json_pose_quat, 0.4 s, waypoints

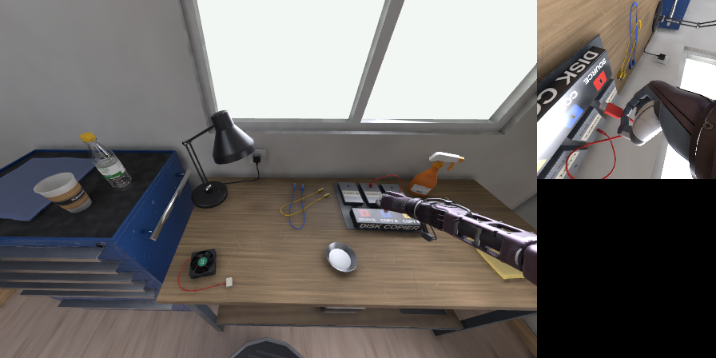R 648 -335 124, 80 -19 -56, 16 98 -11, 0, tips 13 30 91, 16 44 92, 5 38 53, -9 36 48, -18 35 43. Base. Head 11 42. Camera 133 13 639, 72 14 -67, 19 -98 0
{"arm": {"position": [0.648, -0.335, 0.124], "rotation": [0.460, 0.045, 0.883, -0.087], "gripper": 0.000, "thumb": [0.013, 0.030, 0.091], "index": [0.016, 0.044, 0.092], "middle": [0.005, 0.038, 0.053], "ring": [-0.009, 0.036, 0.048], "little": [-0.018, 0.035, 0.043]}, "base": [0.000, 0.000, 0.000], "head": [0.191, 0.740]}

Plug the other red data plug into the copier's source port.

{"arm": {"position": [0.645, -0.313, 0.126], "rotation": [0.504, 0.124, 0.850, -0.086], "thumb": [0.016, 0.037, 0.088], "index": [0.017, 0.038, 0.089], "middle": [0.005, 0.037, 0.053]}}
